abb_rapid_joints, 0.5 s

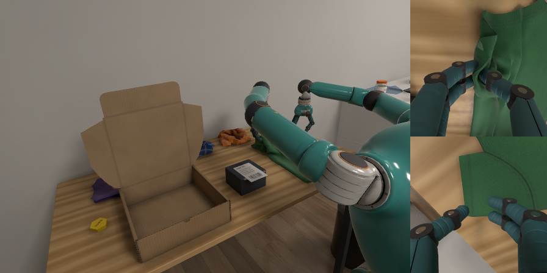R joints 108 65 -59 79 90 -101 -19, 609 -261 858, 0 0 -100, 53 85 0, 25, tips 0 -22 145, 12 20 147, -12 21 147. L joints 134 31 -87 52 -74 92 -45, 632 9 891, 1 0 -100, -6 -100 0, 0, tips 0 8 147, 12 -8 148, -12 -7 148. Torso joints 322. Base. Camera -165 726 1362, 82 -42 -39, -49 -87 -9
T_ROB_R: MoveAbsJ [108.4,65.1,-58.6,78.9,89.7,-101.3,-19.3], vmax, fine, tool0;
T_ROB_R: g_MoveTo 25.2;
T_ROB_R: Set_thumb [0.0,-21.7,145.3];
T_ROB_R: Set_index [11.5,20.5,146.9];
T_ROB_R: Set_middle [-11.5,20.8,146.6];
T_ROB_L: MoveAbsJ [134.2,31.4,-86.8,51.8,-74.0,92.0,-44.6], vmax, fine, tool0;
T_ROB_L: g_MoveTo 0.0;
T_ROB_L: Set_thumb [0.0,7.9,146.6];
T_ROB_L: Set_index [11.5,-7.5,147.9];
T_ROB_L: Set_middle [-11.5,-7.5,147.6];
Set_torso [322.4];
Set_base [0.0,0.0,0.0];

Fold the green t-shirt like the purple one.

T_ROB_R: MoveAbsJ [107.6,64.7,-58.5,79.2,89.2,-100.2,-18.4], vmax, fine, tool0;
T_ROB_R: Set_thumb [0.0,-21.8,145.9];
T_ROB_R: Set_index [11.5,20.8,147.0];
T_ROB_R: Set_middle [-11.5,20.5,147.2];
T_ROB_L: MoveAbsJ [133.9,32.1,-86.9,51.8,-73.8,92.4,-43.8], vmax, fine, tool0;
T_ROB_L: Set_thumb [0.0,-22.9,127.2];
T_ROB_L: Set_index [11.5,17.7,134.2];
T_ROB_L: Set_middle [-11.5,17.0,134.1];
Set_base [0.1,0.0,0.0];
